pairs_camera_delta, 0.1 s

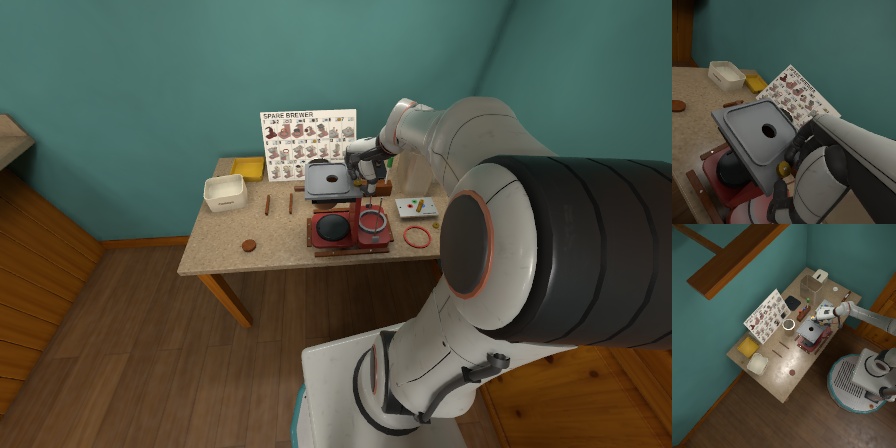R 71 -119 767, 0 64 77, -43 -70 58, 21, tips 24 37 155, 24 96 157, 9 62 105, -14 57 94, -31 56 84. Base. Camera 786, 0 -64 -77

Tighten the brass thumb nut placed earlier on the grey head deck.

position x=+0 y=+0 z=+0 rotation rx=-0.1 ry=+0.0 rz=+0.0 grip=-2 thumb thumb_x=+1 thumb_y=+2 thumb_z=+0 index index_x=+0 index_y=-3 index_z=+0 middle middle_x=+0 middle_y=+0 middle_z=-1 ring ring_x=+0 ring_y=+0 ring_z=+0 little little_x=+1 little_y=+0 little_z=-1 | base forward=+0 left=+0 turn_left=+0.0
